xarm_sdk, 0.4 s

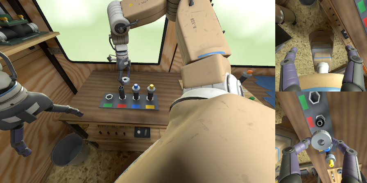R 406 -366 197, 0 0 -100, 30 -95 0, 48, tips 0 -33 146, 0 32 146. L 348 -2 253, 0 0 -100, 0 -100 0, 126, tips 0 75 146, 0 -74 147. Base. Head -52 45. Camera 79 -66 541, 43 -56 -71, -79 -62 0
right.set_servo_cartesian([406.4, -365.6, 196.6, 180.0, 0.3, 17.6])
right.set_gripper_position(321)
right.move_thumb(0.0, -32.6, 145.8)
right.move_index(0.0, 31.6, 146.4)
left.set_servo_cartesian([347.8, -1.6, 252.6, -179.9, 0.1, 0.0])
left.set_gripper_position(850)
left.move_thumb(0.0, 74.6, 146.0)
left.move_index(0.0, -74.0, 146.6)
base.move(0.0, 0.0, 0.0)
head.move(-52.0, 45.0)

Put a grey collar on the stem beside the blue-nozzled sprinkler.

right.set_servo_cartesian([406.4, -365.1, 197.0, 179.9, 0.3, 17.6])
right.set_gripper_position(221)
right.move_thumb(0.0, -15.3, 141.8)
right.move_index(0.0, 5.7, 139.3)
left.set_servo_cartesian([347.7, -1.0, 252.7, -179.9, 0.1, 0.0])
base.move(31.6, 23.3, 0.0)
